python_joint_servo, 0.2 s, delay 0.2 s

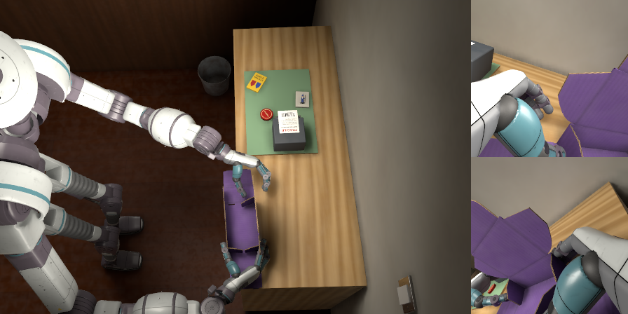R joints 26 30 -4 86 106 -53 3, 679 -231 840, -3 97 -22, 100 3 -4, 119, tips 23 -15 151, 31 127 154, 6 123 155. L joints 32 18 -27 104 22 -41 63, 721 -22 845, 23 -77 -60, -97 -25 -6, 60, tips 23 -17 153, 30 -98 155, 5 -98 154. Torso joints 504. Base. Camera 687 -597 2393, -2 42 -91, 100 -2 -3
right.servo_j([0.447, 0.525, -0.077, 1.497, 1.846, -0.931, 0.050])
right.gripper.move(0.119)
right.move_thumb(0.023, -0.015, 0.151)
right.move_index(0.031, 0.127, 0.154)
right.move_middle(0.006, 0.123, 0.155)
left.servo_j([0.552, 0.317, -0.478, 1.809, 0.389, -0.721, 1.094])
left.gripper.move(0.060)
left.move_thumb(0.023, -0.017, 0.153)
left.move_index(0.030, -0.098, 0.155)
left.move_middle(0.005, -0.098, 0.154)
torso.move(0.504)
base.move(0.000, 0.000, 0.000)

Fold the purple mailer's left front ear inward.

right.servo_j([0.450, 0.524, -0.080, 1.493, 1.844, -0.934, 0.053])
right.gripper.move(0.104)
right.move_thumb(0.021, 0.002, 0.155)
right.move_index(0.030, 0.118, 0.157)
right.move_middle(0.005, 0.119, 0.155)
left.servo_j([0.443, 0.424, -0.441, 1.994, 0.481, -0.747, 1.100])
left.gripper.move(0.059)
left.move_thumb(0.021, -0.018, 0.153)
left.move_index(0.029, -0.097, 0.155)
left.move_middle(0.005, -0.097, 0.154)
